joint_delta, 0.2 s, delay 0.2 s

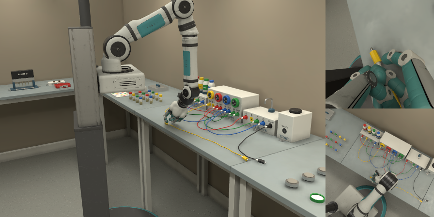R joints 1 55 124 64 40 2, 353 143 28, -26 59 -77, 31 -70 -64, 18, tips 0 29 92, 18 -6 146, -2 -8 133, 7 -11 113, -20 -6 147. Torso joints 767. Base. Camera -125 -1477 578, 25 93 -27, 96 -27 -3

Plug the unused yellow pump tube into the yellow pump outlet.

R479513511555490469503t500499507i503499500m499498499r503498494l499500500 B500500500
